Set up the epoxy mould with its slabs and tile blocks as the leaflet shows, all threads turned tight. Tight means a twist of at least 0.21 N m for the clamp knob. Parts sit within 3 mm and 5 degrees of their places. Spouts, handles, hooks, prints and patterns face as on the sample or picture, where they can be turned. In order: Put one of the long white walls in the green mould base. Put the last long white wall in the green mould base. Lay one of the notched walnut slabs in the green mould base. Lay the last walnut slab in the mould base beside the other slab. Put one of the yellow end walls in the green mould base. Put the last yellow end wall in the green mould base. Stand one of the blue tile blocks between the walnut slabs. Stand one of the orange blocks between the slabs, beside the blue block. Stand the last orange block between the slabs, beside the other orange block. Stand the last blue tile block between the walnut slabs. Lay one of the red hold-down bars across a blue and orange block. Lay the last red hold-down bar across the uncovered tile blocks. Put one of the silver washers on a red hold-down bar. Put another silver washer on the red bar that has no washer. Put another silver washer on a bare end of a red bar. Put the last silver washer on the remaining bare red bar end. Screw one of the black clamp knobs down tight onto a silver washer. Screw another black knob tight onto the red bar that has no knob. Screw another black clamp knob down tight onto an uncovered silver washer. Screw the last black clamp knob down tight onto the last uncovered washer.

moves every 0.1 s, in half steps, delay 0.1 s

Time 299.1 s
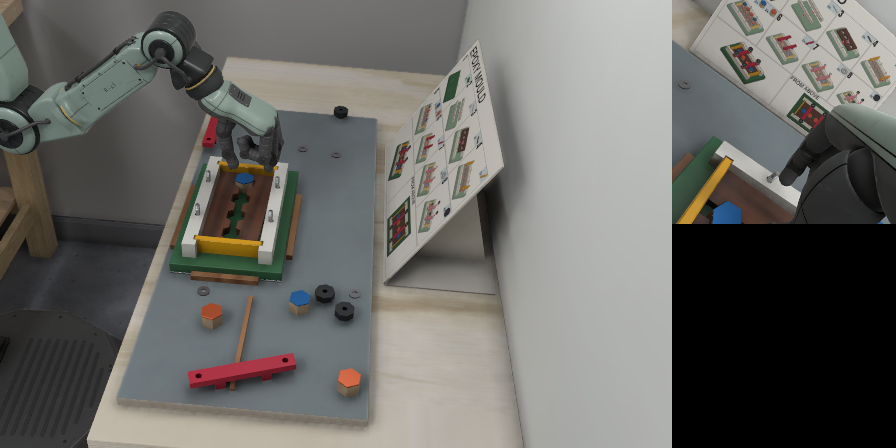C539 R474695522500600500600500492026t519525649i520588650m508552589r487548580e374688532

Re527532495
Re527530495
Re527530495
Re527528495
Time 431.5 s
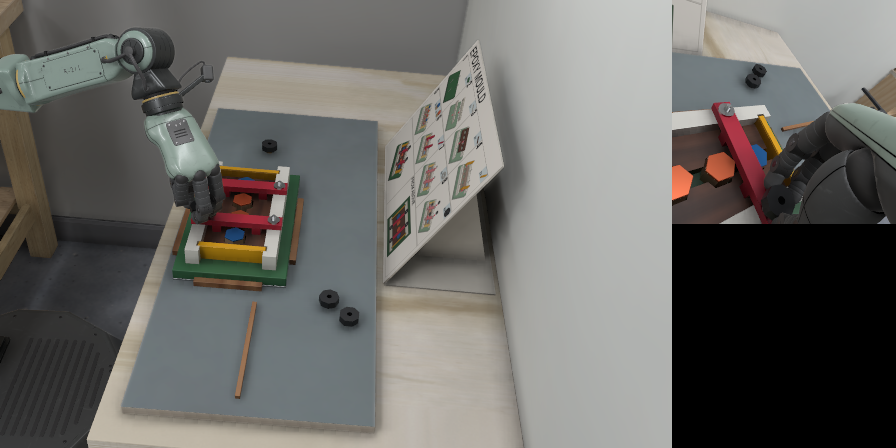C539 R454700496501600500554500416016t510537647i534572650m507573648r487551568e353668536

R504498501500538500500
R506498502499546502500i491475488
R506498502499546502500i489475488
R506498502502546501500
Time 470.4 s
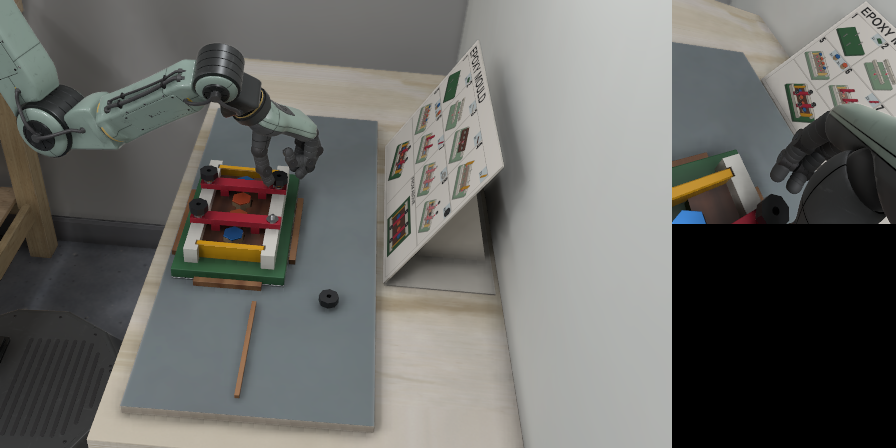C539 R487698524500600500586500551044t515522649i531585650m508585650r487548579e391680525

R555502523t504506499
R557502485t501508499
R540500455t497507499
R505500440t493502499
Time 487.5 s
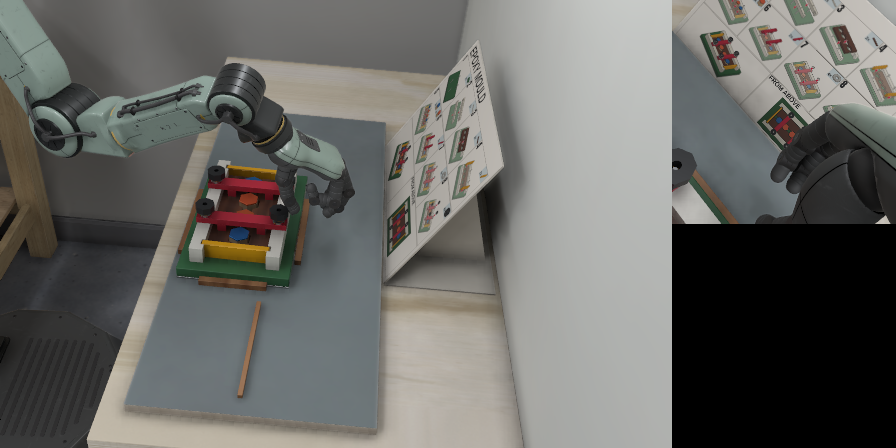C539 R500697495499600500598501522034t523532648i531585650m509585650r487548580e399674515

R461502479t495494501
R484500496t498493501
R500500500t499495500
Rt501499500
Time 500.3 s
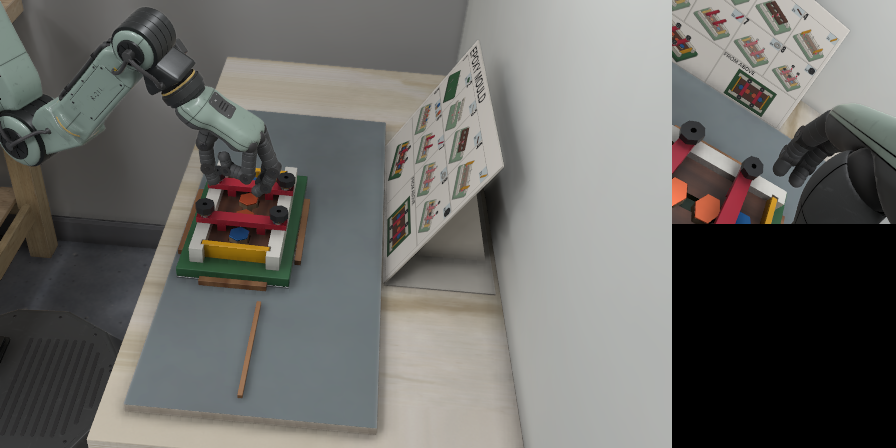C539 R470681491500600499599500487055t519519649i531593650m508594650r487548579e383682520

R484492496502460501500
R488494498502472501500
R493498497500484500500
R498498499500492500500
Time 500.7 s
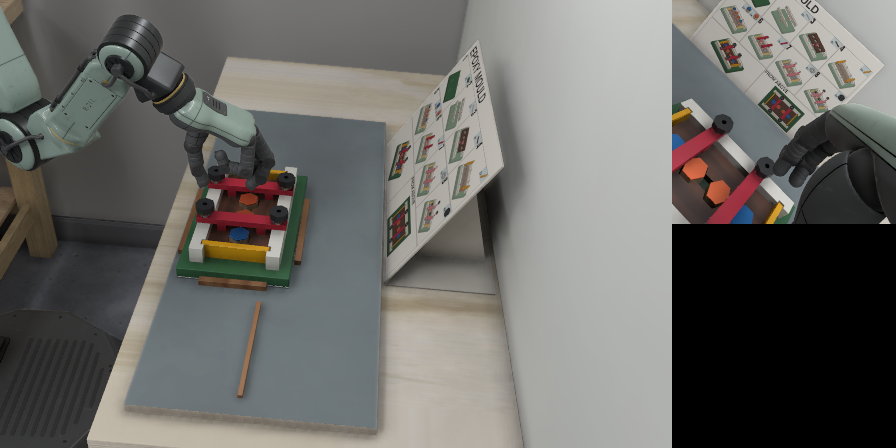C539 R466680490500600500599500515055t519519649i531593650m508594650r487548579e384681515

R500498500
hold
hold
hold
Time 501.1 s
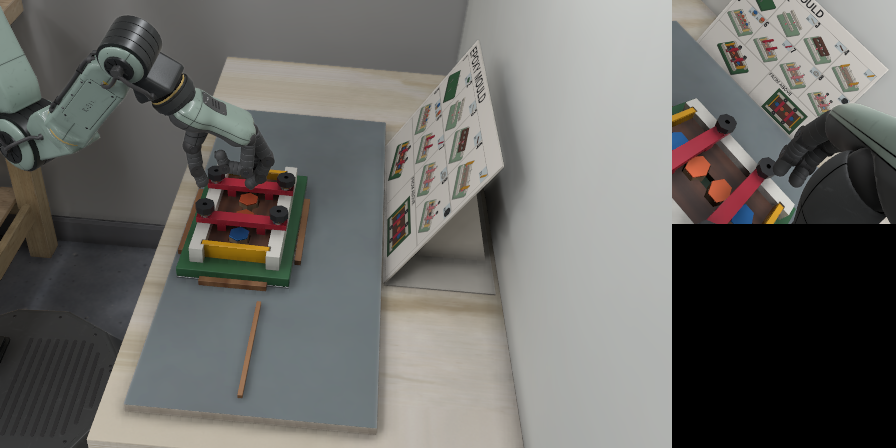C539 R466680490500600500599500517055t519519649i531593650m508594650r487548579e384681514

hold
hold
hold
hold
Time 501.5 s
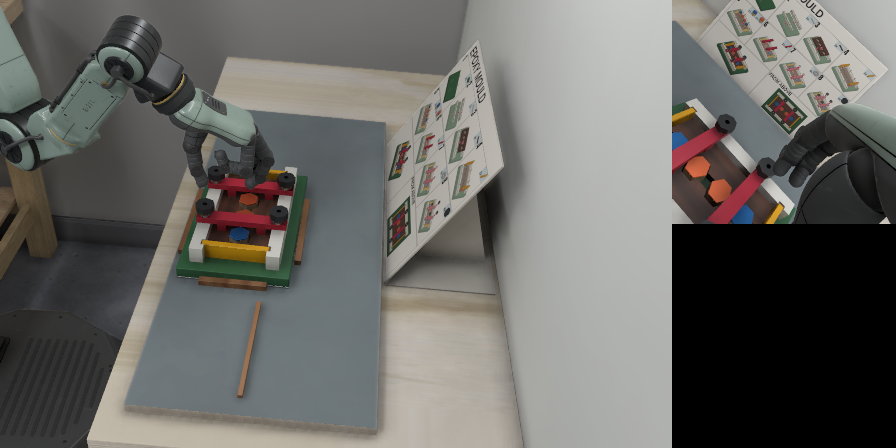C539 R466680490500600500599500517055t519519649i531593650m508594650r487548579e384681514

hold
hold
hold
hold
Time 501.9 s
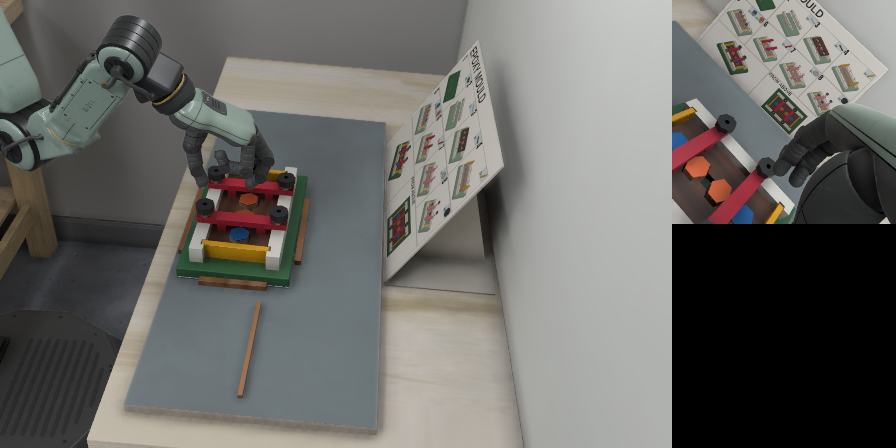C539 R466680490500600500599500517055t519519649i531593650m508594650r487548579e384681514

done
